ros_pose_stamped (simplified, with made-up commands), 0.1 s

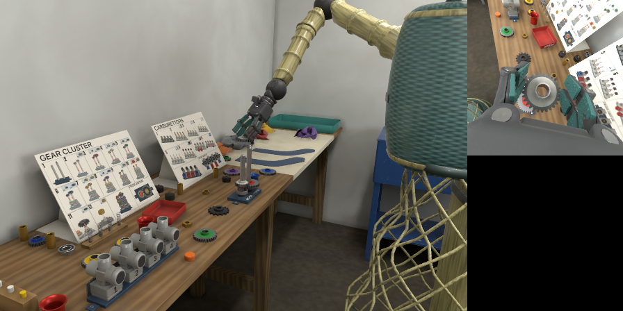R 707 -130 259, 46 52 -72, 74 -67 0, 68. Base. Camera 392 1340 601, 23 -93 -28, -97 -24 2
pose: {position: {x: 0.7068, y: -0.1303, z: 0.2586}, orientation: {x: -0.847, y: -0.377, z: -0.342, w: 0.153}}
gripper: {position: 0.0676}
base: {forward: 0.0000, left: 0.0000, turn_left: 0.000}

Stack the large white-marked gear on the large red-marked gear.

pose: {position: {x: 0.6884, y: -0.1232, z: 0.2513}, orientation: {x: -0.848, y: -0.377, z: -0.340, w: 0.150}}
gripper: {position: 0.0583}
